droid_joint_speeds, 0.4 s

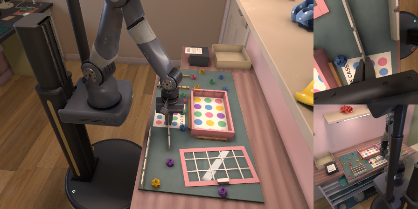R joints 20 30 113 0 38 65, 373 -112 38, -1 0 -100, -100 -9 1, 3. Torso joints 500. Base. Camera 391 -794 734, -8 75 -66, 99 10 0

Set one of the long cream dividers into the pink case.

[0.00, -0.09, -0.02, 0.01, 0.10, -0.01, 0.99, 0.000, 0.000, 0.000, 0.000]
